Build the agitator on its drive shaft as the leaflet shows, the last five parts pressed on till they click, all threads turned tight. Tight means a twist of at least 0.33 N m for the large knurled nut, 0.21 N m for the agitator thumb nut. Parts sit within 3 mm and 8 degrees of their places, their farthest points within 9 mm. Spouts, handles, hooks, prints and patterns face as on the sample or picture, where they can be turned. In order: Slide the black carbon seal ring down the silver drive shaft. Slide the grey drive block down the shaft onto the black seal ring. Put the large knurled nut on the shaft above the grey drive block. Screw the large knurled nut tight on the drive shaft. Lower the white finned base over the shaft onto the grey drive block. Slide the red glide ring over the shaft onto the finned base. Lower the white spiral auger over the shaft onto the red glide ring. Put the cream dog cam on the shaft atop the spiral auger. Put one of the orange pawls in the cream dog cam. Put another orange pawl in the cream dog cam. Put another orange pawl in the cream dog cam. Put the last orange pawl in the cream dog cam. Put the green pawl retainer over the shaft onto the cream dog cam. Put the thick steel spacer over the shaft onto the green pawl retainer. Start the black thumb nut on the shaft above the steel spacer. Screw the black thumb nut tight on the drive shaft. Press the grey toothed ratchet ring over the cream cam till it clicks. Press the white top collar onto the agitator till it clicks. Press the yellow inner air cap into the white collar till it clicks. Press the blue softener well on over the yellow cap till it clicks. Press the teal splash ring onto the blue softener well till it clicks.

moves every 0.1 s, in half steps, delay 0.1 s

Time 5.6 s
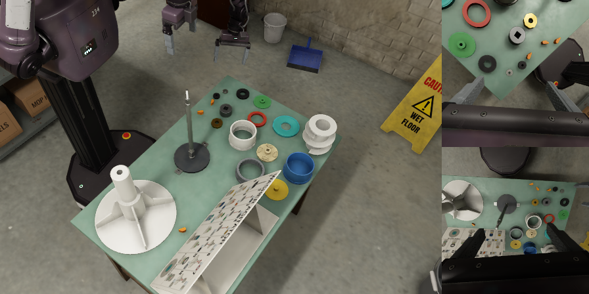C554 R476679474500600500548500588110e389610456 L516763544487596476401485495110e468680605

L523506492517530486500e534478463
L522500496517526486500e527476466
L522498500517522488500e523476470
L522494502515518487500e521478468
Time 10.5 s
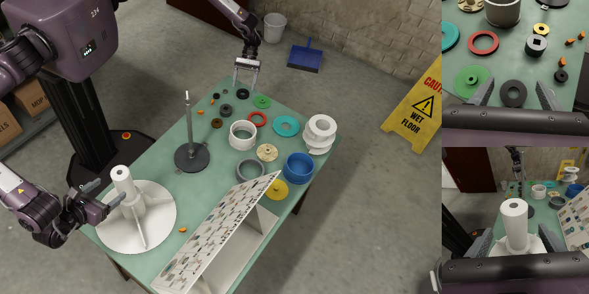C554 R427737382543542580588500452081e344673381 L531793539483571432403500524074e477694592

R498496502
R496496504 L500498502
R496496504
hold
hold
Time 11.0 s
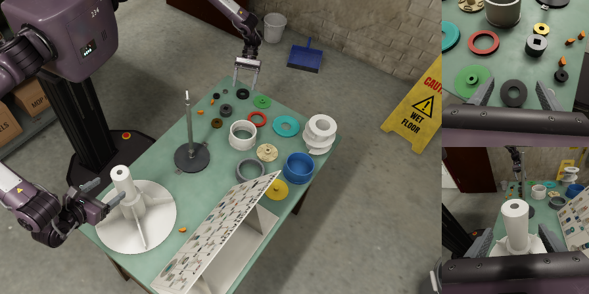C554 R426737382543542580588500452081e344673381 L531793539483571432403500524074e477694591

hold
L498510502
L498522502
L498534500
L500538500
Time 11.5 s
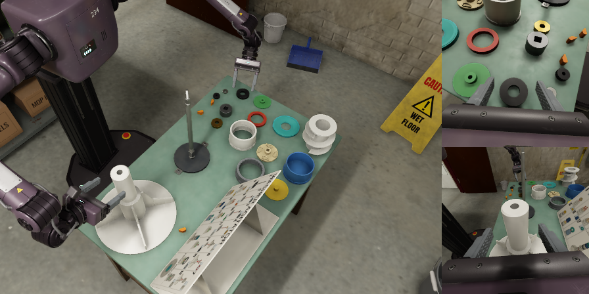C554 R426737382543542580588500452081e344673381 L531796539483571432403500524074e477697589

L498532502
L498520502500498500480
hold
L498500502
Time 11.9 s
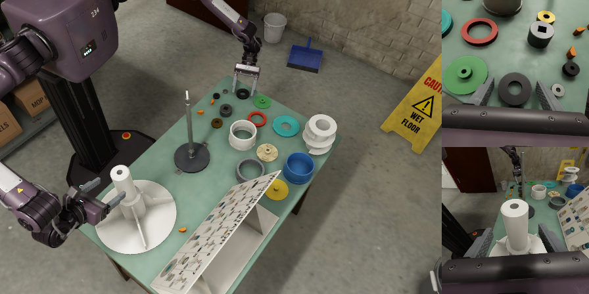C554 R426737382543542580588500452081e344673381 L531803539483571431403500524074e478701587

hold
hold
hold
L500496500
L500486500500500500494
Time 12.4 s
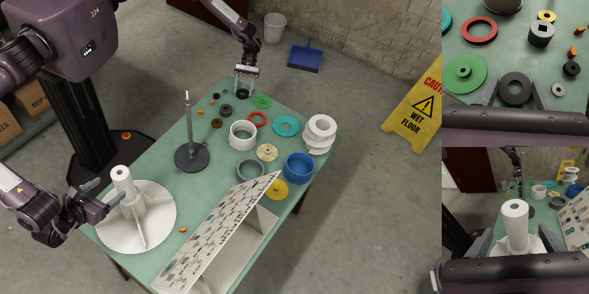C554 R426737382543542580588500452081e344673381 L531803539483571431403500523058e478701587

L498470500
L496444502500502500500
L496420500500506500500
L494398497500508500500e496436524
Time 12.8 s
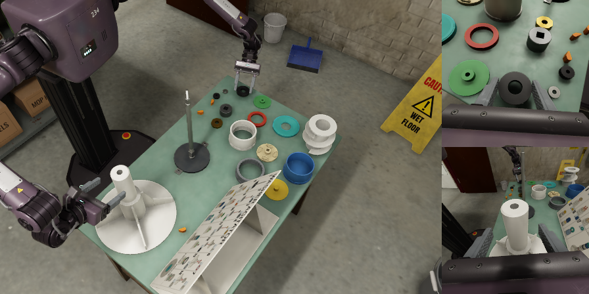C554 R426737382543542580588500452081e344673381 L532794539483571432403500524058e477693592

L493386493500508500500e494432525
L491380491500508500500
R498498500 L487380487500508502500
L486382481500508502500
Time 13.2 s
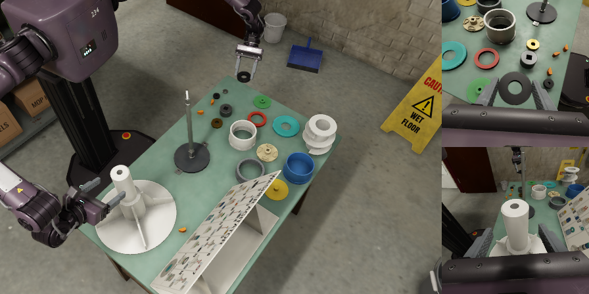C554 R426737382543542580588500452081e344673381 L530769537480571433404500529058e474680598

L482384476498508500500
L479384470498508500500
L475386463500508502500
L472392455500508502500
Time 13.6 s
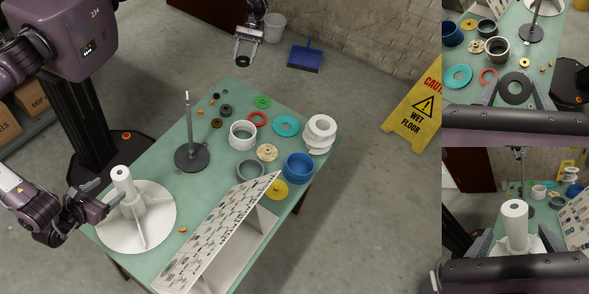C554 R426737382543542580588500452081e344673381 L526743531476571433406501535058e471673602

L467398449500508500500e501470492
L462404440500508500500e503472492
L456410431500508500500e505472488
L451422425500508502500
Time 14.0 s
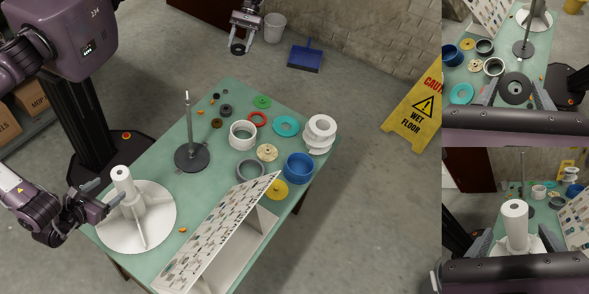C554 R426737382543542580588500452081e344672381 L519721519472571435408500540058e470667601

L450430419498508502500
L446444412498506500500
L443454408500506500500
L441462406500508500500
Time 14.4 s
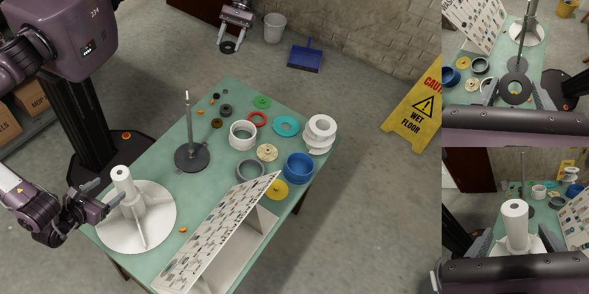C554 R426737382543542580588500452081e344672381 L507708500468571437411500545058e473664596

L441470404498508500500e524484458
L439480402498506500500e525484454
L439486402498506500500e527488444
L439494402498508500500e530492437
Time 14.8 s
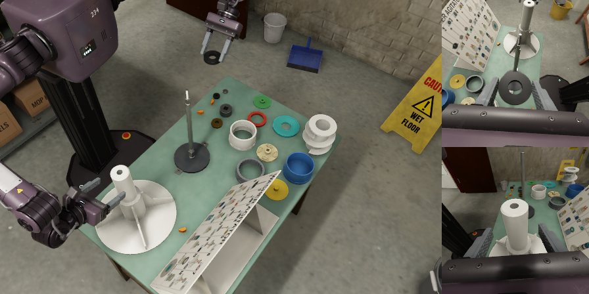C554 R426737382543542580588500452081e344672381 L494702478465571439413500550058e479660586

L441500404498508500500e529494430
L446502414498506500500e523492432
L455504429498504500500
L468504453
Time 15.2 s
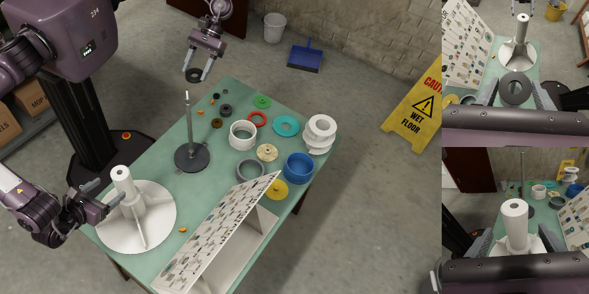C554 R426737382543542580588500452081e344673381 L481702457462571441416500555058e483659572

L483502472500502500500
L493500489
hold
hold
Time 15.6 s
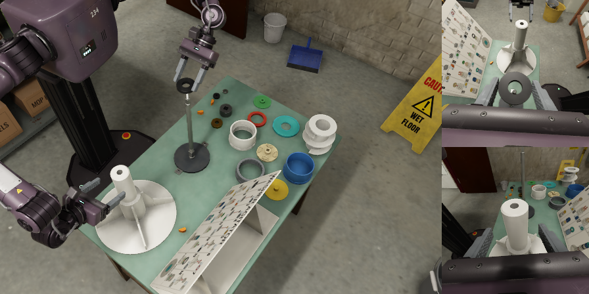C554 R426737382543542580588500452081e344673381 L477703451461571442417500556058e484659568

hold
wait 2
L499500506
hold
hold
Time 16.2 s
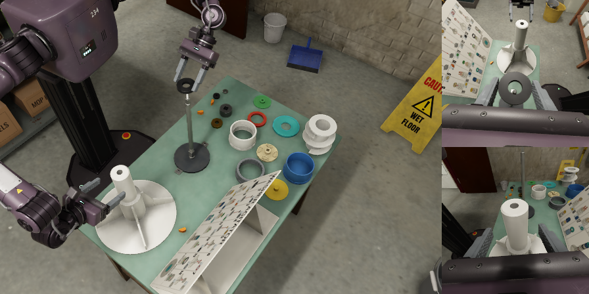C554 R426737382543542580588500452081e344673381 L478703452461571442417500556058e484659568

L500498504
hold
hold
L500510504
L499524506
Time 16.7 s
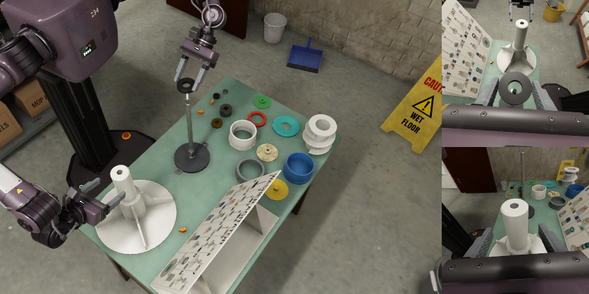C554 R426737382543542580588500452081e344673381 L478704452461571442417500556058e484659568

L499542506
L500558504
L500570504
L500572504
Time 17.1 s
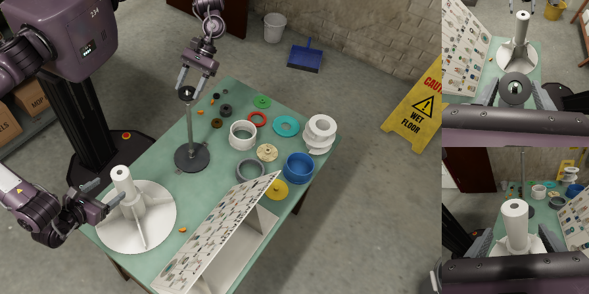C554 R426737382543542580588500452081e344673381 L478716452461571442417500556058e486665568

L498572502e507526493
L498572504498500500500e505524492
L498570504
L500572504
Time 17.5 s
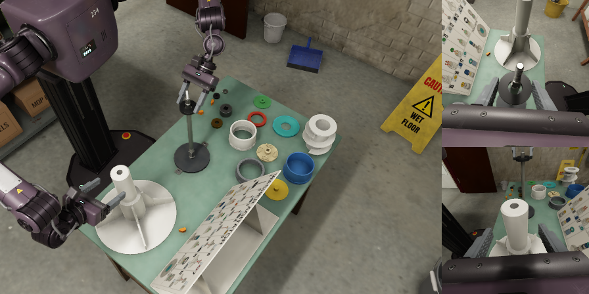C554 R426737382543542580588500452081e344672381 L478732452460571441417500556058e487671568

L500574504
L500572502
L500570502
L500570502
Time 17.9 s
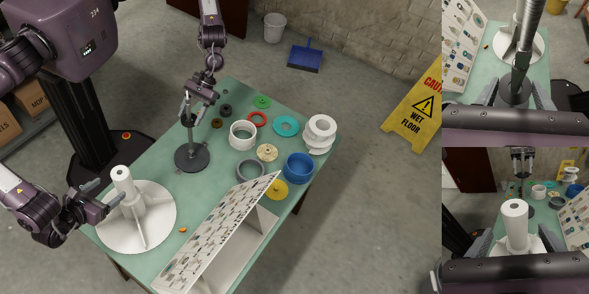C554 R426737382543542580588500452081e344672381 L478749452460571441417500556058e488678565

L498572504e506526480
L498572504
L500570502
L500570502
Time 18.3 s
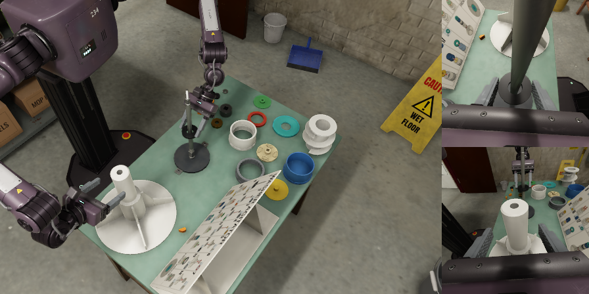C554 R426737382543542580588500452081e344672381 L478766452460571441417500556058e488685562

L500572502
L500570504
L500564504
L500556502
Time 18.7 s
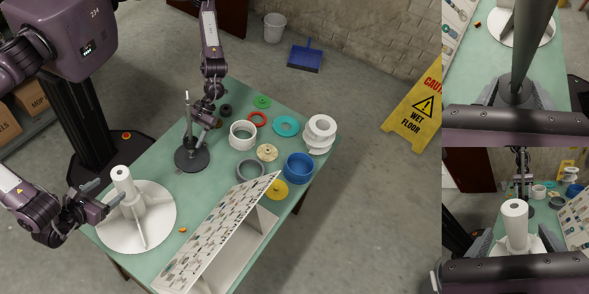C554 R426737382543542580588500452081e344672381 L478781452460571441417500556058e488693558

L498540502e498518480
L500528504
L500522502
L500522502
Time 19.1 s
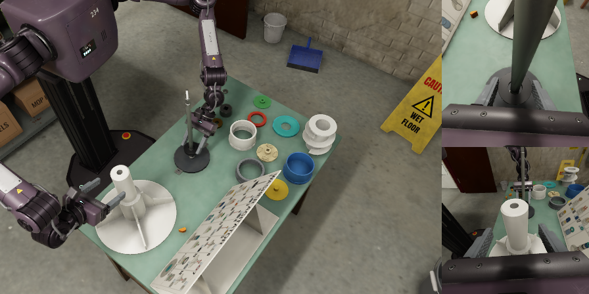C554 R426737382543542580588500452081e344672381 L478789452460571441417500556058e487697555

L498522502
L498522504
L498522504
L500522502
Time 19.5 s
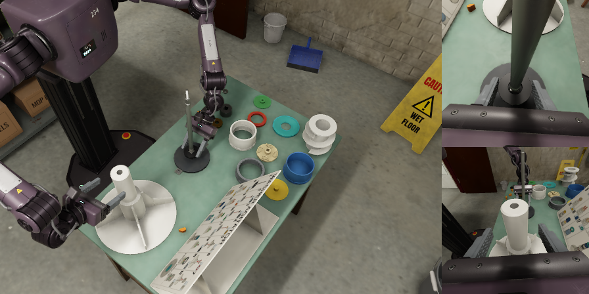C554 R426737382543542580588500452081e344672381 L478794452461571441417500556058e486700553

L500522502
L500520502
L500518502
L500514502
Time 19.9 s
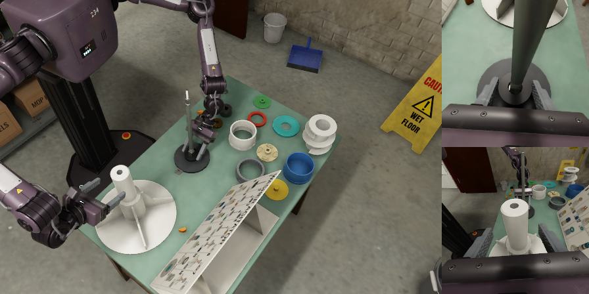C554 R426737382543542580588500452081e344672381 L478799452461571441417500556058e485703552

L500506502
hold
hold
L500502504500500500512
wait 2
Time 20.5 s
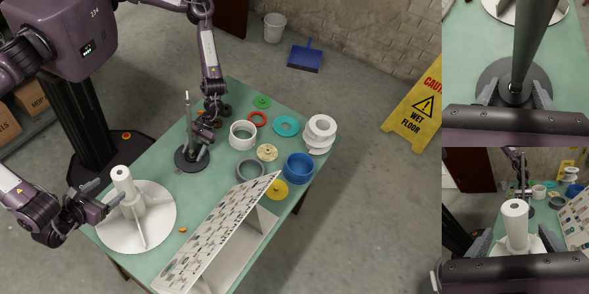C554 R426737382543542580588500452081e344672381 L478800452460570441417500556058e485703551

hold
hold
hold
L499496508
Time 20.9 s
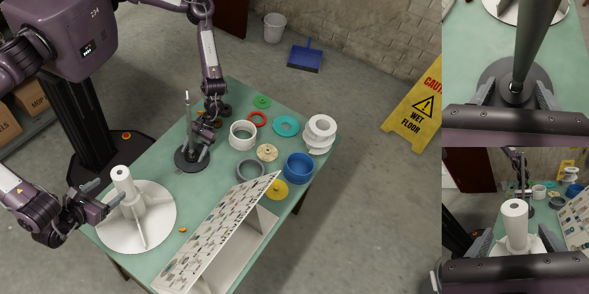C554 R426737382543542580588500452081e344672381 L478800452460570441417500556070e485703551

L503486514
L514470523
L523454536500498500500
L527450549500496500497e508462545
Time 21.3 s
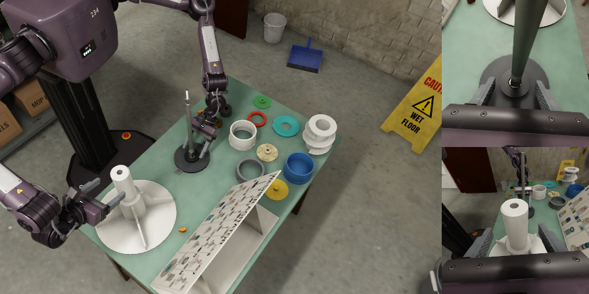C554 R426737382543542580588500452081e344672381 L481794457461571441417500555070e486699557

L532458559500494500500
L537470572500492500500
L546478587500490500500
L553486598500486500500
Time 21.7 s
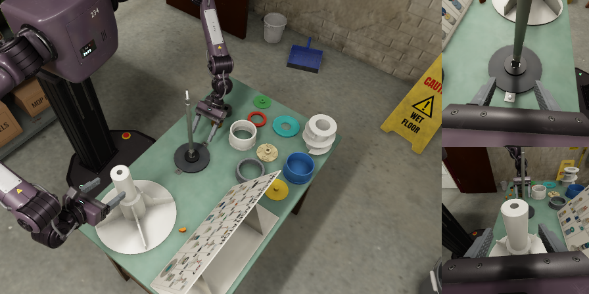C554 R426737382543542580588500452081e344673381 L490787472465571439413500550067e485692572

L554496604500486502500e480484564
L554502606500486502500e478484556
L556506604500486500500
L555510600500486500500
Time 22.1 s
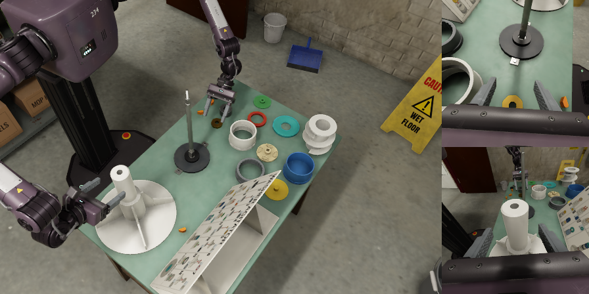C554 R426737382543542580588500452081e344672381 L503787495472571435408500540067e480689586

L546508589500488500500
L536504568500490500500
L522502544
L512500523500498500500
